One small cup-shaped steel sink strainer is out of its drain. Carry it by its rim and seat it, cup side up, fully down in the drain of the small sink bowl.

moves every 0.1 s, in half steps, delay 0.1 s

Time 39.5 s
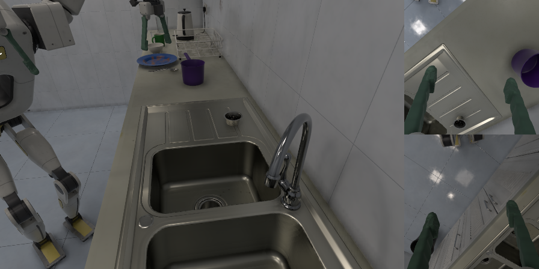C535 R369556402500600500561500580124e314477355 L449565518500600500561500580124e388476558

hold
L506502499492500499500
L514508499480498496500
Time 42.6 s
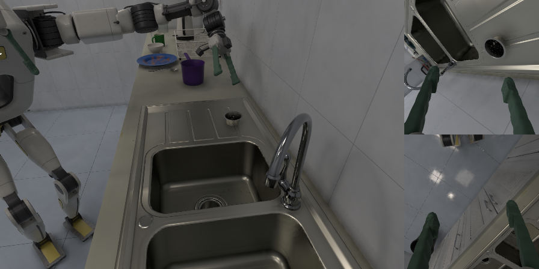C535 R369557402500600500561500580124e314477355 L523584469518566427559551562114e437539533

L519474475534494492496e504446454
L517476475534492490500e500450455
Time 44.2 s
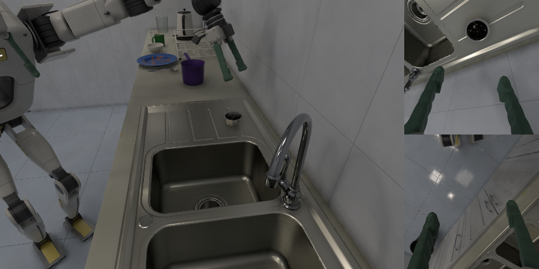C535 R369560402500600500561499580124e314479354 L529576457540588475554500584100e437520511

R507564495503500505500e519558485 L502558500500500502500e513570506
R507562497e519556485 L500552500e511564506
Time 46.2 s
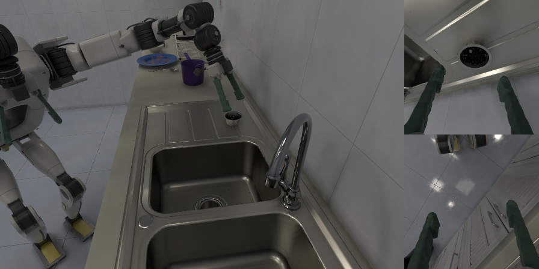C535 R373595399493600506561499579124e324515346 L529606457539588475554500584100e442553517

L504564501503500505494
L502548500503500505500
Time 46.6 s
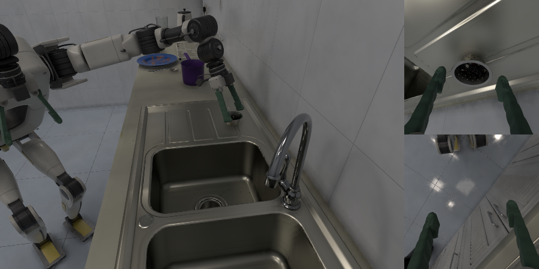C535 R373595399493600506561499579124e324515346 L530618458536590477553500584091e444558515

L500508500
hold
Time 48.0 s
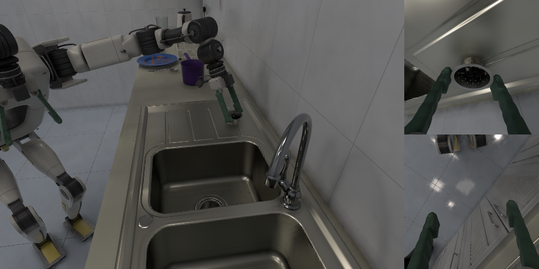C535 R373595399493600506561499579124e324515346 L530617457536590477553500585073e444558515

L485452461e491448472
L477466435502500500500e491452460
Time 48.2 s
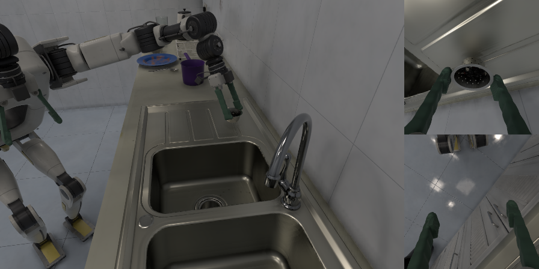C535 R373595399493600506561499579124e324515346 L528613454536590477554500584073e443555514

L469490415e495470452
L466504406
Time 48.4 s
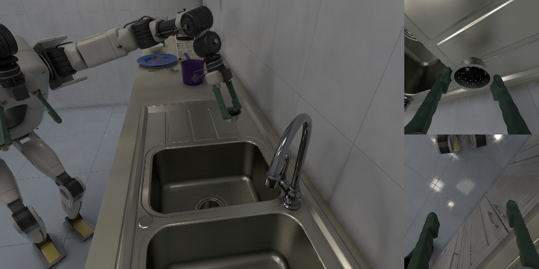C535 R373595399493600506561499579124e324515346 L525610446536591477554500584073e442549509

L469504405
L467504404e493486436
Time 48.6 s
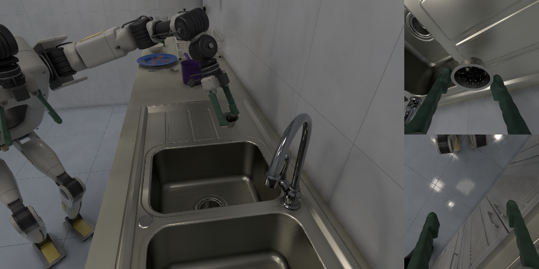C535 R373595399493600506561499579124e324515346 L522610436536591478554499584074e442548503

L467502404e490484433
L467502404e489492429
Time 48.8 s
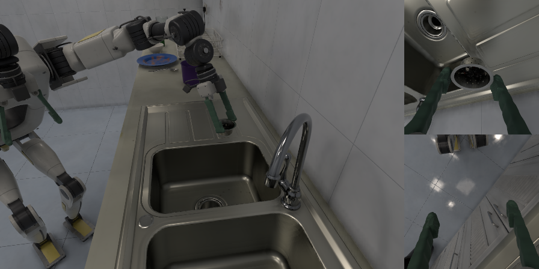C535 R373595399493600506561499579124e324515346 L518611426536591478554499584074e441547496

L467506404500500502500
L468512407
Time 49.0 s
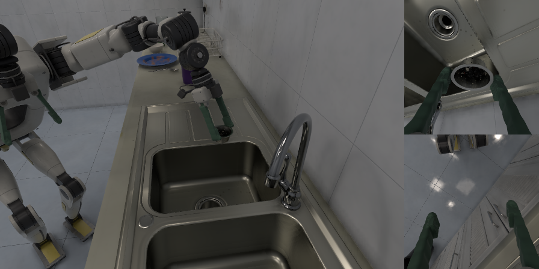C535 R373595399493600506561499579124e324515346 L514611415536591478554500584074e440546488

L468520409
L470540417
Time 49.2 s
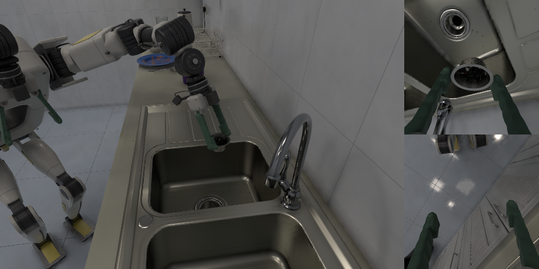C535 R373595399493600506561499579124e324515346 L511613405535591478553500585074e438546479

L476560429
L485580450
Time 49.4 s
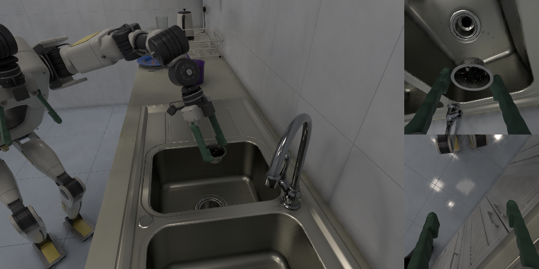C535 R373595399493600506561499579124e324515346 L508618396535591478553500584074e437549471

L489592470
L494598487e511546498
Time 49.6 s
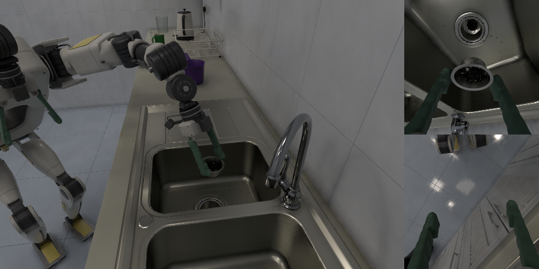C535 R373595399493600506561499579124e324515346 L506627391535591478553500585074e436554466

L499598496e512546502
L500590500e511550504
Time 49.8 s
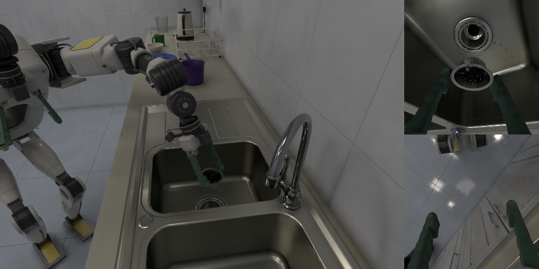C535 R373594399493600506561499579124e324514346 L506638390535591478553500585074e437559466

L499588504e511554504
L504554501e508534501
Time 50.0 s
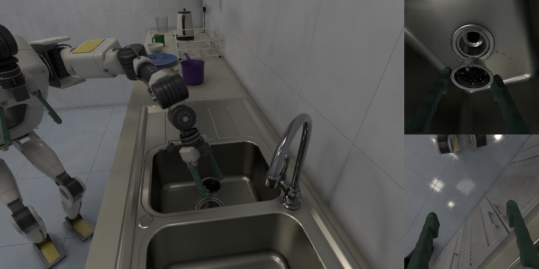C535 R373595399493600506561499579124e324515346 L506648390535591478553500585074e438565466

L500536502
L500512500500500500500
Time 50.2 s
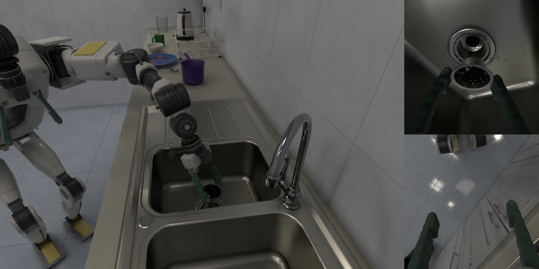C535 R373595399493600506561499579124e324515346 L506654390535591478553500585074e439569467

L498502500
L498500500
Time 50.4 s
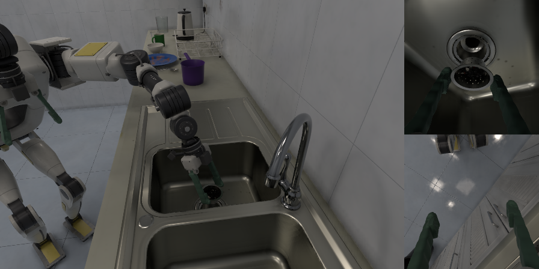C535 R373595399493600506561499579124e324515346 L506655390535591478554500584074e439570467

hold
hold
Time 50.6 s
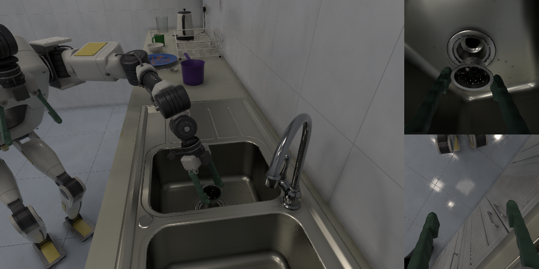C535 R373595399493600506561499579124e324515346 L506655390535591478553500584073e439570467

L498510498
L497522495
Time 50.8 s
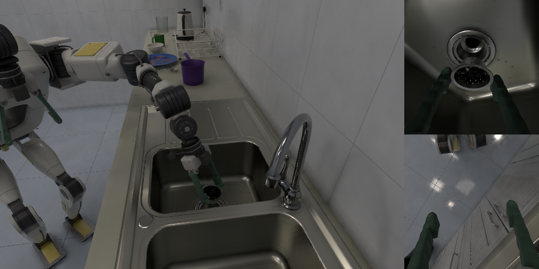C535 R373595399493600506561499579124e324515346 L506655390535591478554500584073e439570467

L497538493
L498550491
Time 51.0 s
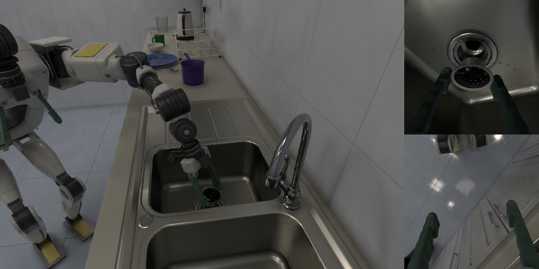C535 R373595399493600506561499579124e324515346 L505658389535591478554500584073e439572466

L499550496
L500540498
